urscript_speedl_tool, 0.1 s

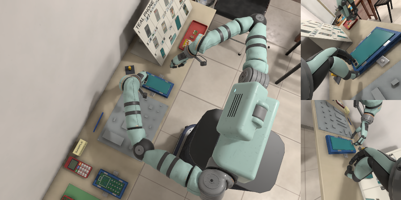R 136 1190 543, 0 100 -1, -98 0 -21, 0, tips 14 31 90, 15 48 92, 5 37 62. L -41 1224 473, 0 100 0, -43 0 -90, 33, tips 13 -17 104, 20 -65 106, 5 -62 105. Base. Camera 1257, 0 96 29, 100 0 0

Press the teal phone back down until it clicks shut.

speedl(in_tool([-0.010, -0.008, -0.006, 0.00, 0.00, 0.00]), a=5) # right
rq_move(255) # right
set_thumb([-0.001, -0.014, -0.005]) # right
set_index([-0.007, 0.018, -0.001]) # right
set_middle([0.000, 0.000, 0.000]) # right
speedl(in_tool([0.001, -0.001, -0.007, 0.00, 0.00, 0.00]), a=5) # left
rq_move(159) # left
set_thumb([0.000, 0.019, 0.000]) # left
set_index([-0.001, -0.010, -0.005]) # left
set_middle([0.000, -0.015, 0.000]) # left
set_base([0.000, 0.000, 0.00])
